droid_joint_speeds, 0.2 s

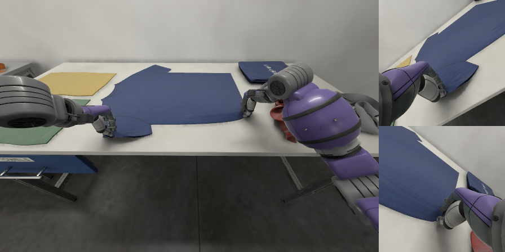R joints 79 39 -28 104 37 -89 30, 608 -232 816, 0 0 -100, 100 0 0, 3, tips 17 41 122, 20 59 125, 4 59 125, -12 56 122. L joints -7 110 34 131 58 -54 70, 486 263 837, 0 0 -100, -100 0 0, 0, tips 15 -44 122, 18 -59 125, 4 -56 124, -12 -51 122. Torso joints 276. Base. Head 0 46. Camera 205 0 1159, 70 0 -72, 0 -100 0

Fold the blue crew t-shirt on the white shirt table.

[0.03, 0.00, 0.01, 0.01, 0.02, -0.04, 0.00, 1.00, 0.000, 0.000, 0.000, 0.000, 0.000, 0.000, 0.000, 0.000, 0.000, 0.000, 0.000, 0.000, 0.00, 0.00, 0.00, 0.00, 0.00, 0.00, 0.00, 1.00, 0.000, 0.000, 0.000, 0.000, 0.000, 0.000, 0.000, 0.000, 0.000, 0.000, 0.000, 0.000, 0.000, 0.000, 0.000, 0.00, 0.00, 0.00]
